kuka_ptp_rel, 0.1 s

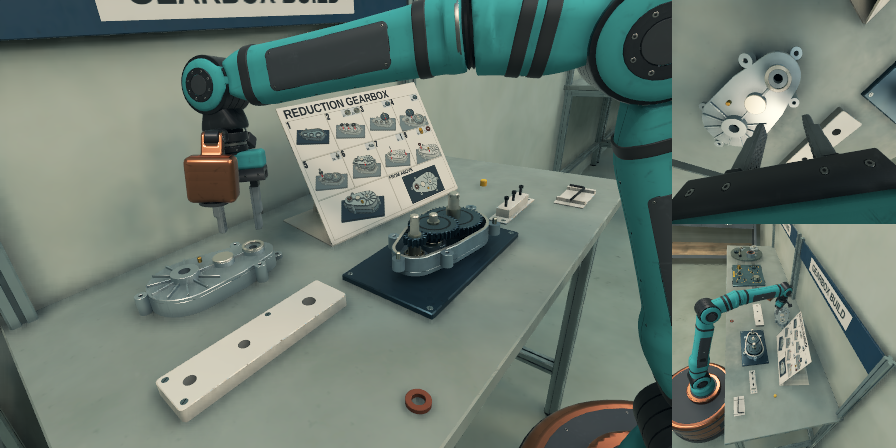R joints -22 14 83 9 87 -114, 720 297 112, -11 12 -99, -71 -71 0, 50. Camera 181 633 382, 62 -66 -42, -75 -65 -8

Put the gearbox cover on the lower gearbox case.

PTP_REL {A1 -0.42, A2 0.71, A3 -0.74, A4 -1.19, A5 -0.05, A6 -3.25}
